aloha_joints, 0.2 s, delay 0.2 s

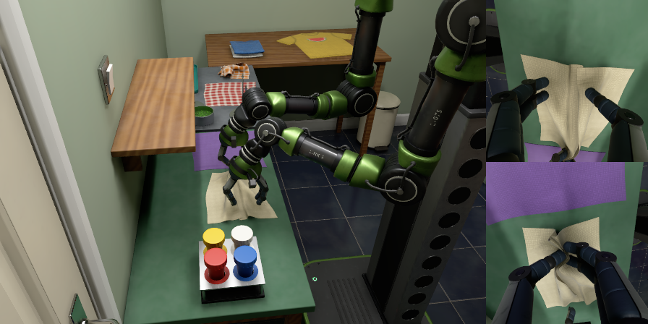R joints -13 -7 109 -13 -66 -160, 473 -154 55, -2 0 -100, -99 10 2, 0, tips 0 -10 142, 12 3 145, -12 3 144. L joints -35 0 102 -24 -70 -141, 457 7 49, -2 0 -100, 100 4 -2, 55, tips 0 37 145, 12 -35 147, -12 -35 147. Torso joints 678. Base. Camera 563 869 800, -9 -81 -58, -99 12 -1
[-0.613, -0.008, 1.774, -0.422, -1.228, -2.454, 0.44, 0.000, 0.037, 0.145, 0.012, -0.035, 0.147, -0.012, -0.035, 0.147, -0.225, -0.120, 1.910, -0.227, -1.149, -2.790, 0.00, 0.000, -0.010, 0.142, 0.012, 0.003, 0.145, -0.012, 0.003, 0.144, 0.678, 0.000, 0.000, 0.000]

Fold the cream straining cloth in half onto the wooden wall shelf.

[-0.602, 0.016, 1.726, -0.422, -1.198, -2.452, 0.42, 0.000, 0.036, 0.146, 0.012, -0.035, 0.147, -0.012, -0.034, 0.147, -0.225, -0.121, 1.910, -0.227, -1.149, -2.790, 0.00, 0.000, 0.003, 0.136, 0.012, -0.008, 0.139, -0.012, -0.007, 0.139, 0.678, 0.000, 0.000, 0.000]
